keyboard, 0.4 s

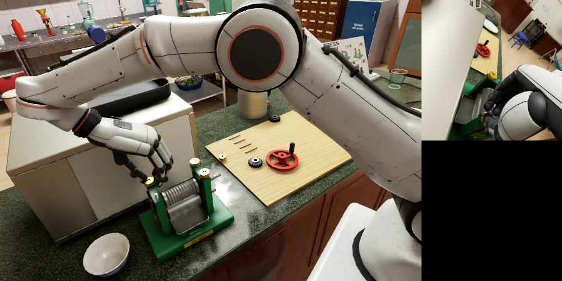R -203 432 497, 3 100 -3, 96 -2 29, 12, tips 19 55 173, 31 88 177, 6 89 177, -18 90 173, -39 92 155. Base. Camera 626, -5 56 83, 100 9 0

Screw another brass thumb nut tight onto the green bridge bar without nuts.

> a1 s1 q14 z25 thumb 3 -10 1 index -1 0 0
